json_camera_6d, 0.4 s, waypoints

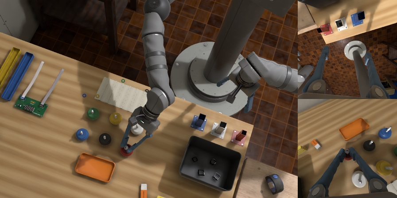R -80 178 1466, -49 74 46, -76 -62 20, 15. L 319 -12 1452, -4 35 94, -68 -70 23, 124. Camera 1492, 4 -35 -94
{"right": {"position": [-0.080, 0.178, 1.466], "rotation": [-0.437, 0.251, -0.864, -0.755, -0.624, 0.201], "gripper": 0.015}, "left": {"position": [0.319, -0.012, 1.452], "rotation": [-0.733, 0.626, -0.266, -0.679, -0.698, 0.229], "gripper": 0.124}}

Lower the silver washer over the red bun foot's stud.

{"right": {"position": [-0.079, 0.179, 1.468], "rotation": [-0.437, 0.251, -0.864, -0.755, -0.624, 0.201], "gripper": 0.011}, "left": {"position": [0.319, -0.012, 1.452], "rotation": [-0.733, 0.626, -0.266, -0.679, -0.698, 0.229], "gripper": 0.124}}
